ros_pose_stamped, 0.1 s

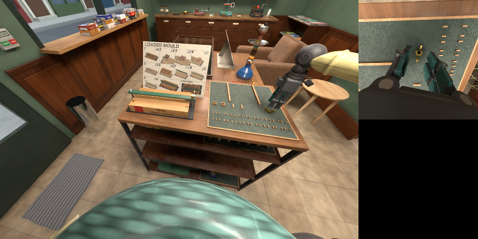R 686 -433 78, 1 -1 -100, -93 37 -1, 40. Camera 129 9 492, 66 9 -74, 13 -99 0
pose: {position: {x: 0.6857, y: -0.4334, z: 0.0782}, orientation: {x: -0.559, y: 0.829, z: -0.005, w: 0.000}}
gripper: {position: 0.0400}

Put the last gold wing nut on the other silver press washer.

pose: {position: {x: 0.6834, y: -0.4323, z: 0.0639}, orientation: {x: -0.569, y: 0.822, z: -0.004, w: 0.000}}
gripper: {position: 0.0180}
